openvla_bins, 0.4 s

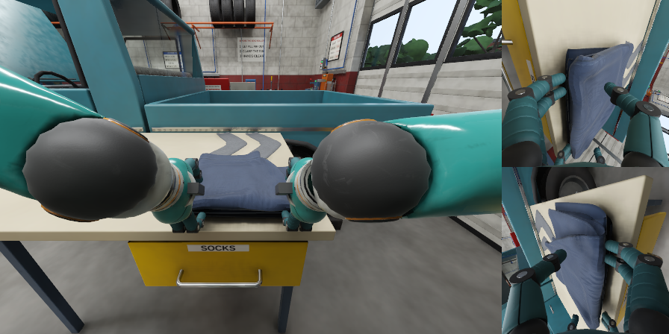R 81 58 360, -1 23 97, 0 97 -23, 56, tips 0 -37 145, 12 36 147, -12 36 147. L -109 60 359, 0 25 97, 0 -97 25, 57, tips 0 37 145, 12 -37 146, -12 -37 147. Base. Head 0 26. Camera 1071, 0 -90 -43

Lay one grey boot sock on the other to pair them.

128 125 124 127 128 128 112 128 128 128 128 128 128 128 128 128 128 125 125 128 128 128 112 128 128 128 128 128 128 128 129 128 128 128 128 128 128
